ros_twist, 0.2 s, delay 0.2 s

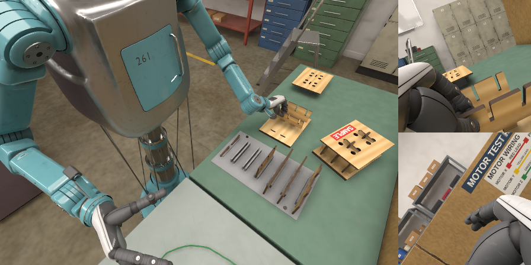R 382 -329 1227, 76 63 16, 65 -76 -4, 96, tips 15 -12 123, 21 106 124, 4 106 125. L 470 399 957, 46 31 -83, -15 -89 -42, 1, tips 15 -38 124, 21 -53 126, 4 -54 125. Base. Camera 500 -379 1587, -36 56 -74, 85 52 -2

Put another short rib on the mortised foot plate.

right_twist: {linear: {x: 0.000, y: 0.000, z: 0.000}, angular: {x: 0.00, y: 0.00, z: 0.00}}
right_gripper: {position: 0.096}
right_thumb: {thumb_x: 0.000, thumb_y: 0.000, thumb_z: 0.000}
right_index: {index_x: 0.000, index_y: 0.000, index_z: 0.000}
right_middle: {middle_x: 0.000, middle_y: 0.000, middle_z: 0.000}
left_twist: {linear: {x: 0.005, y: 0.013, z: 0.006}, angular: {x: -0.29, y: 0.08, z: 0.00}}
left_gripper: {position: 0.000}
left_thumb: {thumb_x: 0.000, thumb_y: 0.000, thumb_z: 0.000}
left_index: {index_x: 0.000, index_y: 0.000, index_z: 0.000}
left_middle: {middle_x: 0.000, middle_y: 0.000, middle_z: 0.000}
cmd_vel: {linear: {x: 0.000, y: 0.000}, angular: {z: 0.00}}
